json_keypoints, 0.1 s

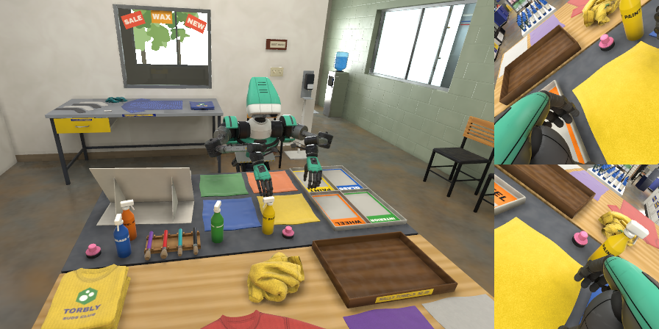R 725 -116 101, -1 12 -99, 100 8 0, 66, tips 15 8 124, 21 91 126, 4 88 125, -12 88 122, -28 91 109. L 690 116 111, -2 -9 -100, -100 7 1, 67, tips 15 -8 124, 21 -91 126, 4 -88 125, -12 -89 121, -28 -90 109. Base. Camera 1927 -498 806, -89 20 -41, 21 98 4
{"right": {"points": [725.4, -130.5, 220.0, 681.6, -119.2, 100.8, 767.5, -112.1, 101.1], "thumb": [15.1, 8.4, 124.4], "index": [20.6, 91.3, 125.8], "middle": [4.2, 87.9, 125.4], "ring": [-12.2, 88.3, 121.5], "little": [-27.6, 90.5, 108.6]}, "left": {"points": [693.0, 126.4, 230.8, 647.2, 118.8, 111.9, 733.8, 112.6, 110.7], "thumb": [15.2, -7.7, 124.2], "index": [21.1, -91.4, 125.8], "middle": [4.2, -87.8, 125.3], "ring": [-12.2, -88.6, 121.5], "little": [-27.6, -89.9, 108.6]}, "base": [0.0, 0.0, 0.000]}

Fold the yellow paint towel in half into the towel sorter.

{"right": {"points": [734.4, -128.6, 196.4, 693.2, -117.1, 77.0, 774.8, -110.2, 77.6], "thumb": [15.1, 10.4, 124.4], "index": [20.6, 87.3, 125.8], "middle": [4.2, 83.9, 125.3], "ring": [-12.2, 84.3, 121.6], "little": [-27.6, 86.5, 109.6]}, "left": {"points": [719.7, 117.7, 199.1, 679.3, 108.4, 80.0, 756.7, 102.6, 79.5], "thumb": [15.2, -17.7, 124.2], "index": [21.1, -91.4, 126.8], "middle": [4.2, -85.1, 125.3], "ring": [-12.3, -86.6, 121.5], "little": [-27.6, -88.5, 108.8]}}
